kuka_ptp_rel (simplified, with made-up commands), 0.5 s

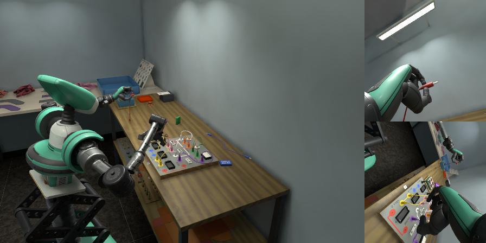R joints 104 96 -65 123 123 -71 -64, 437 -292 1005, 43 -4 -90, 9 100 0, 25, tips 16 19 106, 16 74 108, 6 44 74, -10 40 66, -21 39 60. L joints 70 81 -51 122 -32 -20 128, 616 226 1101, 83 -44 -34, -38 -1 -92, 1, tips 19 -35 106, 19 -56 107, 6 -46 62, -10 -44 55, -22 -42 51. Torso joints 148. Base. Camera -282 -1261 1667, 61 68 -41, 74 -67 0

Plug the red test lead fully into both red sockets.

R: PTP_REL {A1 0.20, A2 0.03, A3 0.21, A4 0.02, A5 0.11, A6 -0.20, A7 0.13}
L: PTP_REL {A1 8.10, A2 0.19, A3 -4.27, A4 -1.48, A5 0.59, A6 2.57, A7 1.53}
L: GRIP(0.4)
SET_torso({t1 -1.1})
